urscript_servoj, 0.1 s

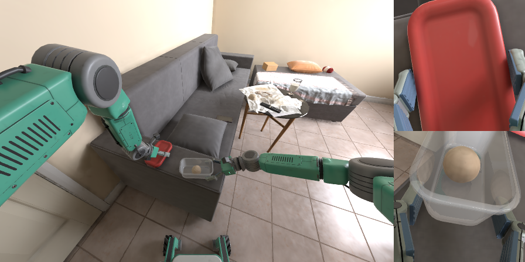R joints 57 36 81 84 -26 -27 74, 460 -52 21, 2 91 -42, 100 -2 0, 76. L joints 103 -12 -7 96 152 -31 21, 578 212 17, 53 -20 -82, -35 -94 0, 97. Torso joints 238. Base. Head 0 44. Camera 126 -1 625, 72 0 -70, 0 -100 0
servoj([0.9920, 0.6236, 1.4082, 1.4739, -0.4470, -0.4792, 1.2903]) # right
rq_move(87) # right
servoj([1.8064, -0.2027, -0.1148, 1.6694, 2.6600, -0.5360, 0.3584]) # left
rq_move(41) # left
set_torso([0.238])
set_base([0.000, 0.000, 0.0000])
set_head([0.0009, 0.7692])

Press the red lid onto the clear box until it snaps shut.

servoj([0.9915, 0.6228, 1.4080, 1.4725, -0.4466, -0.4801, 1.2897]) # right
rq_move(100) # right
servoj([1.8059, -0.2015, -0.1142, 1.6687, 2.6590, -0.5363, 0.3586]) # left
rq_move(66) # left
